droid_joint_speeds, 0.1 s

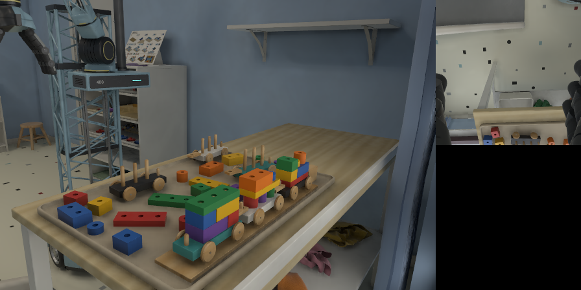R joints 64 29 22 94 -12 59 -128, 520 -504 305, 0 0 -100, 0 100 0, 152, tips 0 -92 176, 30 90 178, 0 90 178, -30 90 178. Torso joints 485. Base. Camera 1685 -849 357, -66 71 -26, 73 69 2

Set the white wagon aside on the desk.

[0.00, 0.00, 0.00, 0.00, 0.00, 0.00, 0.00, 0.00, 0.000, 0.000, 0.000, 0.000, 0.000, 0.000, 0.000, 0.000, 0.000, 0.000, 0.000, 0.000, 0.000, 0.312, 0.001, 0.11]
